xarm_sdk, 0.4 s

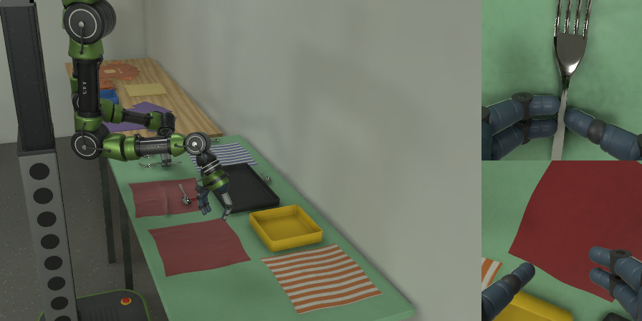R 399 -418 153, 0 0 -100, -57 82 0, 53, tips 0 -35 145, 12 35 146, -12 35 146. L 386 291 1, 0 0 -100, 1 100 0, 4, tips 0 11 129, 12 -10 130, -12 -11 130. Base. Camera -42 -1776 1014, 32 84 -43, 94 -35 3
right.set_servo_cartesian([398.7, -417.7, 153.3, -179.9, -0.3, -145.0])
right.set_gripper_position(356)
right.move_thumb(0.0, -35.2, 145.5)
right.move_index(11.5, 34.7, 146.4)
right.move_middle(-11.5, 34.7, 146.4)
left.set_servo_cartesian([385.7, 291.0, 0.5, 179.9, 0.0, 179.5])
left.set_gripper_position(26)
left.move_thumb(0.0, 10.6, 129.2)
left.move_index(11.5, -10.2, 130.2)
left.move_middle(-11.5, -10.6, 130.4)
base.move(0.0, 0.0, 0.0)

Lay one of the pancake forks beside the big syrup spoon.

right.set_servo_cartesian([398.7, -417.8, 153.4, -179.9, -0.2, -145.0])
right.set_gripper_position(354)
right.move_thumb(0.0, -35.1, 145.5)
right.move_index(11.5, 34.0, 146.2)
right.move_middle(-11.5, 34.1, 146.2)
left.set_servo_cartesian([385.5, 291.5, 12.2, 179.9, 0.0, 179.5])
left.set_gripper_position(0)
left.move_thumb(0.0, 7.1, 127.2)
left.move_index(11.5, -8.2, 129.1)
left.move_middle(-11.5, -8.2, 129.3)
base.move(0.0, -0.1, 0.0)
